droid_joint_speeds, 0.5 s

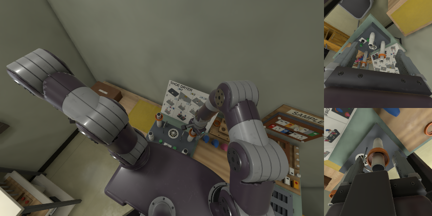R joints -30 42 26 102 -1 10 67, 363 -12 208, 0 0 -100, -59 -81 0, 80. L joints 85 11 39 103 22 50 -157, 145 436 352, 25 -37 -90, 82 57 -1, 94. Torso joints 905. Base. Camera 3 34 986, 47 24 -85, 45 -89 0

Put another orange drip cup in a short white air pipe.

[0.18, -0.42, -0.03, 0.32, 0.02, 0.13, -0.29, 0.15, 0.00, 0.00, 0.00, 0.00, 0.00, 0.00, 0.00, 0.00, 0.000, 0.000, 0.000, 0.000]
